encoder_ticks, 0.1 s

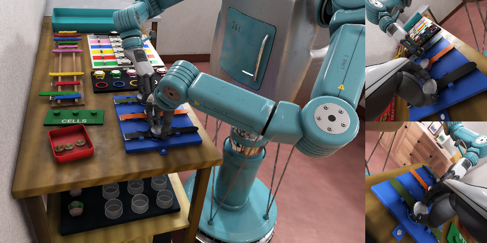R joints 50 46 -58 112 79 -65 -36, 400 -119 844, 0 0 -100, 3 100 0, 27, tips 15 27 123, 24 68 124, 6 70 124. L joints 57 33 -64 99 79 -65 -39, 435 56 837, 0 0 -100, 4 100 0, 36, tips 15 -21 124, 24 -72 125, 6 -72 125. Torso joints 287. Base. Camera 735 594 1297, -47 -67 -57, -86 51 11
2613,2569,1387,3325,2950,1311,1635,27,15,27,123,24,68,124,6,70,124,2700,2420,1316,3177,2951,1305,1604,36,15,-21,124,24,-72,125,6,-72,125,287,0,0,2048

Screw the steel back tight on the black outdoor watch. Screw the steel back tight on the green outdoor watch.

2561,2593,1398,3389,2801,1368,1857,12,16,30,123,24,68,125,6,69,124,2735,2373,1306,3079,3052,1223,1390,21,16,-37,120,23,-64,123,7,-66,123,287,0,0,2048
